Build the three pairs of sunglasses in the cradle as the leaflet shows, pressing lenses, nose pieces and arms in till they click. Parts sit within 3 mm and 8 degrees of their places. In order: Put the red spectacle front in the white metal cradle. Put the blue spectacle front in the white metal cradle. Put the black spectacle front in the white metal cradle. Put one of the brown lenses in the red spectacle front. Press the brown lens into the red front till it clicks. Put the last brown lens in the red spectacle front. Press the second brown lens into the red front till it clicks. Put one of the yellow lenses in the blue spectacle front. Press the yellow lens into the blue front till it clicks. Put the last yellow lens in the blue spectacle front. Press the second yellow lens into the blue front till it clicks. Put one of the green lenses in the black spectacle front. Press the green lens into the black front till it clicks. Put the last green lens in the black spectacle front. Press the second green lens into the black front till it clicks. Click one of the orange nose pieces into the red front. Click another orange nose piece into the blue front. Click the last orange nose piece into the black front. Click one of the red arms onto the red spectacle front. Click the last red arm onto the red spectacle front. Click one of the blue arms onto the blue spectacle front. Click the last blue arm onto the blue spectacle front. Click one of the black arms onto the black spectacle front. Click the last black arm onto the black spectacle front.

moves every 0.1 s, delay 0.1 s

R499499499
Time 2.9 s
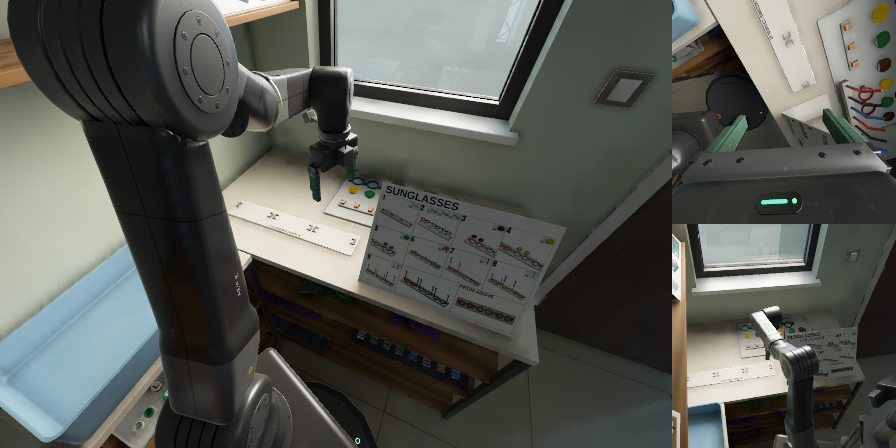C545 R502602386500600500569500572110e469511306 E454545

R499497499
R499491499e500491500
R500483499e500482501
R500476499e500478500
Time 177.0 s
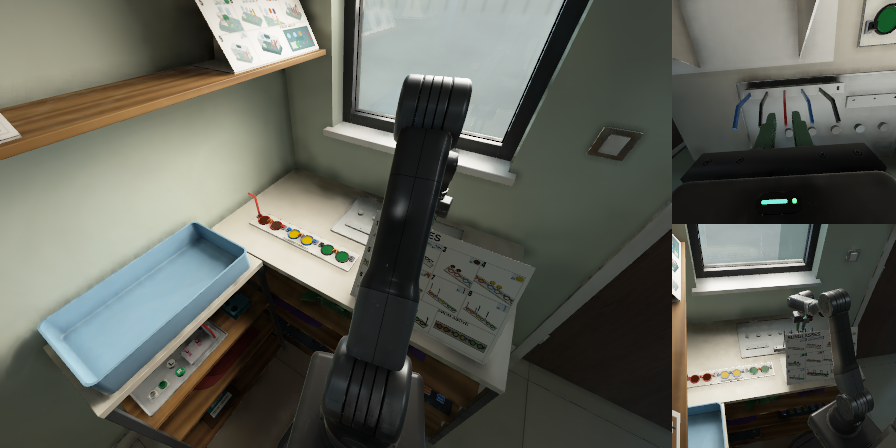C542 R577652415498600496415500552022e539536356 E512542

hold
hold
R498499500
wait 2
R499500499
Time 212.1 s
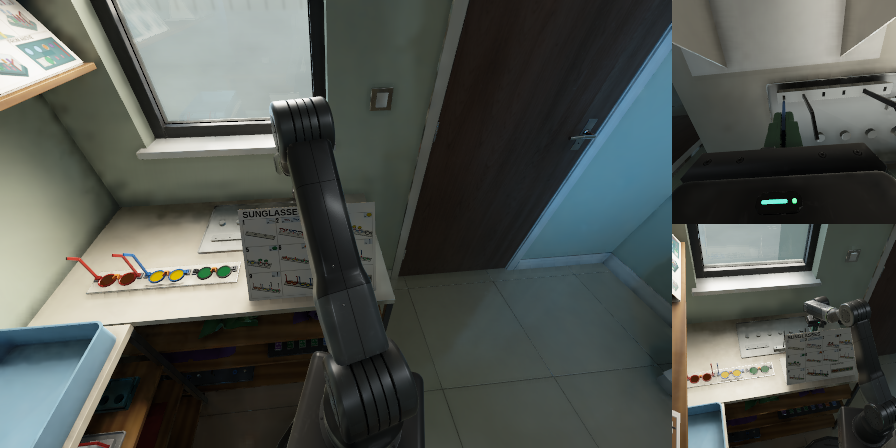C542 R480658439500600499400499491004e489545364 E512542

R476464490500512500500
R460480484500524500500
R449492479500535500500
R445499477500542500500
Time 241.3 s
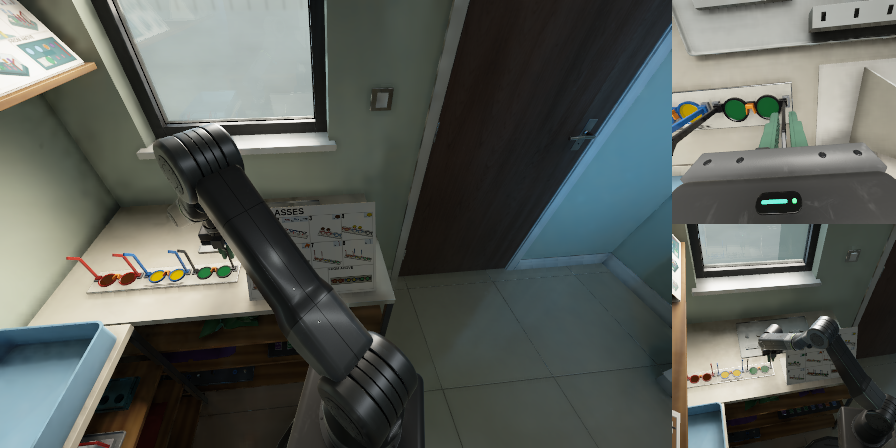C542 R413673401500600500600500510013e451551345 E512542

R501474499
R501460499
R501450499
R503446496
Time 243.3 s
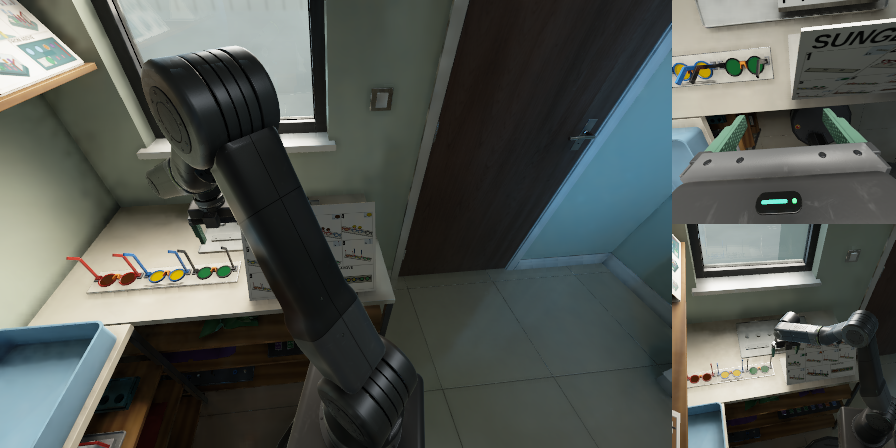C542 R426634384500600500600500510110e473522323 E512542

hold
hold
hold
hold
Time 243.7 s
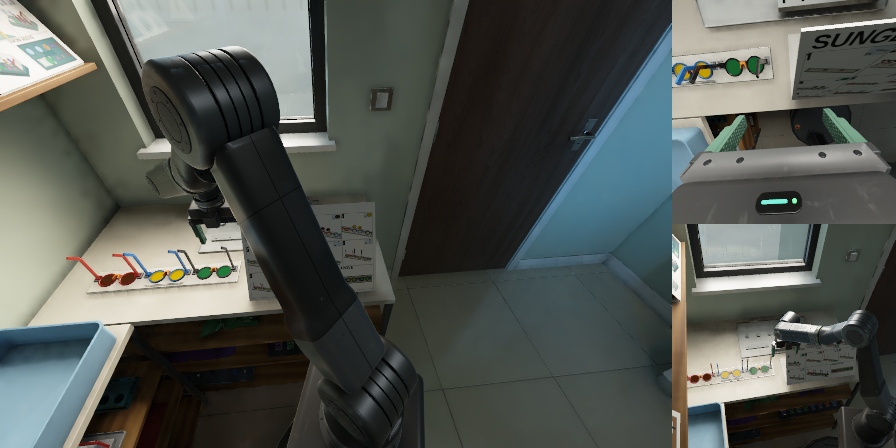C542 R426634384500600500600500510110e472522323 E512542

hold
hold
hold
hold
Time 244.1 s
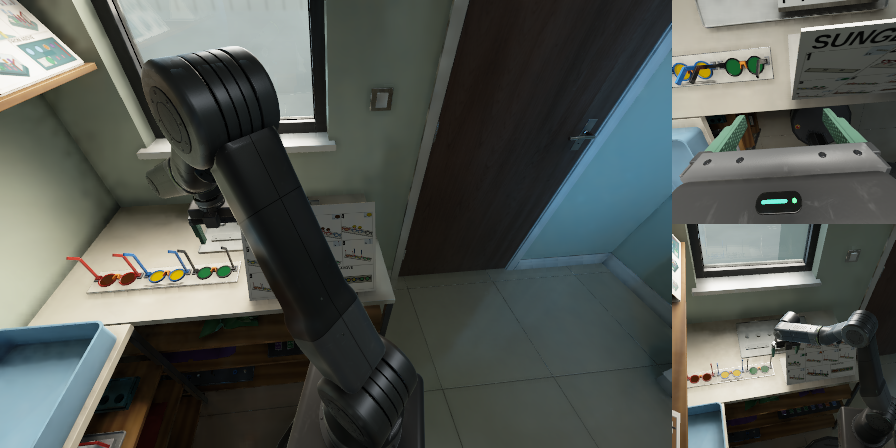C542 R426634384500600500600500510110e472522323 E512542

done
